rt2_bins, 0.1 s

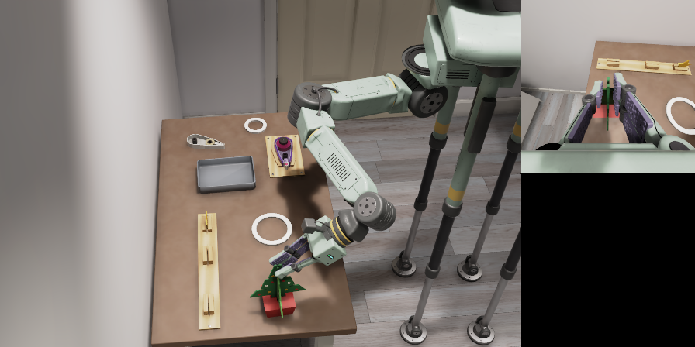R 582 551 953, 77 16 -62, 20 -98 1, 16. Base. Camera 565 1381 2108, 5 -69 -72, -100 -6 -2

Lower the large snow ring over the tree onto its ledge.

0 128 128 128 128 128 128 208 128 128 128
